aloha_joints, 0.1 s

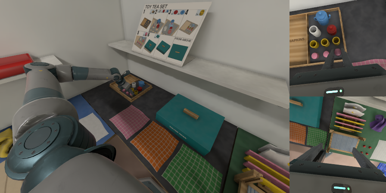R joints 142 61 -110 124 -56 98 -119, 409 -322 1148, 0 0 -100, 0 -100 0, 128. L joints 95 85 -113 107 -106 48 24, 568 557 825, 45 -4 -89, -8 -100 0, 28. Torso joints 648. Base. Head 38 42. Camera 119 53 1380, 58 46 -67, 62 -79 0
[1.661, 1.476, -1.966, 1.871, -1.849, 0.836, 0.422, 0.22, 2.472, 1.067, -1.920, 2.166, -0.974, 1.717, -2.074, 1.00, 0.648, 0.000, 0.000, 0.000, 0.663, 0.733]

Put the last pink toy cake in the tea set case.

[1.648, 1.474, -1.970, 1.865, -1.859, 0.820, 0.429, 0.19, 2.472, 1.067, -1.920, 2.166, -0.974, 1.717, -2.074, 1.00, 0.648, 0.000, 0.000, 0.000, 0.661, 0.733]
